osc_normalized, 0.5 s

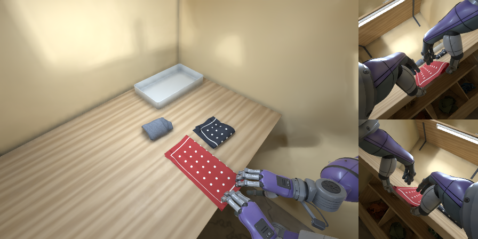R 334 -20 31, 61 20 -77, 73 24 64, 50, tips 15 15 124, 21 79 125, 4 80 125, -13 80 122. L 343 53 31, 59 -24 -77, -71 29 -64, 50, tips 15 -14 125, 21 -79 126, 4 -79 125, -12 -80 121. Base. Camera 398 293 596, 40 -56 -72, -81 -59 2

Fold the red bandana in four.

[0.165, -0.027, -0.195, 0.000, 0.000, 0.000, -0.04, 0.000, 0.000, 0.000, 0.000, 0.000, 0.000, 0.000, 0.000, 0.000, 0.000, 0.000, 0.000, 0.162, -0.017, -0.195, 0.000, -0.002, 0.011, -0.03, 0.000, 0.000, 0.000, 0.000, 0.000, 0.000, 0.000, 0.000, 0.000, 0.000, 0.000, 0.000, 0.000, 0.000, 0.000]
